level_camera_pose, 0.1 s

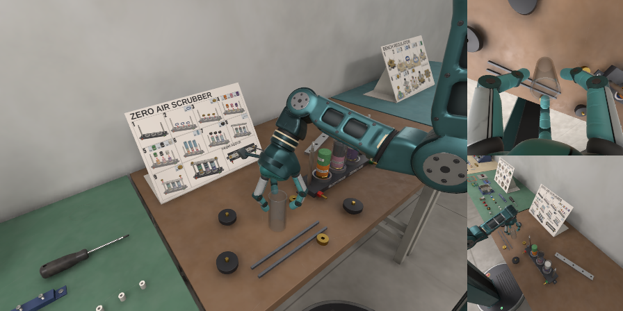R 78 441 475, 0 100 0, 84 0 54, 60, tips 0 -38 152, 33 19 153, -33 19 153. Base. Camera 1336, -4 53 84, 100 8 0
R520610369500600500584500554060t500500500i500500500m500500500 B500500500

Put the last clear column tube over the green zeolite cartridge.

R520610369500600500584500554050t500505500i495497500m505497500
